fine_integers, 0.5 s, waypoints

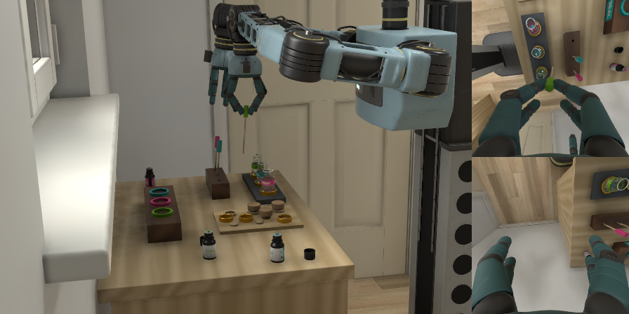R 468 -234 201, 17 -1 -99, 9 100 0, 112, tips 19 -66 131, 19 66 131, -19 66 131, -19 -66 131. L 423 -47 202, 2 0 -100, 99 -13 2, 6, tips 18 10 131, 19 -12 132, -19 -24 131, -19 24 131. Base. Camera 684 1572 522, -14 -95 -26, -99 15 -3
46793,-23382,20129,1267,29682,-107,11170,1860,-6587,13115,1857,6571,13121,-1857,6571,13121,-1857,-6572,13120,42254,-4674,20218,23549,20596,307,606,1849,1039,13101,1857,-1187,13237,-1857,-2390,13134,-1857,2391,13133,0,0,0

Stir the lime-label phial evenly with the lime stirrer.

46799,-23374,20141,1267,29680,-92,11170,1860,-6583,13116,1857,6567,13123,-1857,6567,13123,-1857,-6567,13123,38993,-7616,20254,23647,20661,31,0,1849,-11,12635,1857,477,12487,-1857,-2424,13141,-1857,2425,13140,-2,-5,0
